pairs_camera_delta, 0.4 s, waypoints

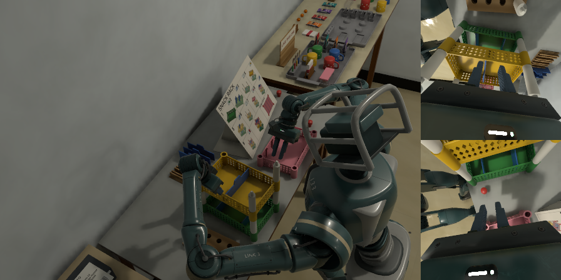R 264 58 1513, -21 91 35, -79 -37 49, 20. L 17 168 1331, 36 44 82, -74 -40 54, 34. Base. Camera 1291, -10 -71 -70

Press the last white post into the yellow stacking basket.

R: position x=+0 y=+0 z=+0 | L: position x=-67 y=+56 z=+25 rotation rx=+1.1 ry=+9.1 rz=+9.9 | base forward=+0 left=+0 turn_left=+0.0
